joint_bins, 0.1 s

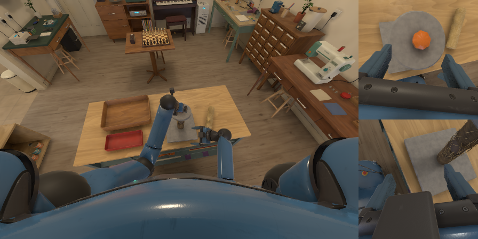R joints 9 -14 111 44 -84 -98, 415 -112 200, 30 65 -70, 95 -12 30, 94. L joints -26 15 111 0 -97 -164, 542 -12 334, 43 -21 -88, -21 -97 13, 94. Torso joints 832. Base. Camera 99 -3 961, 51 -2 -86, -3 -100 0

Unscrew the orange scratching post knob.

131 129 123 139 130 142 255 128 128 128 128 128 128 255 128 128 128 128
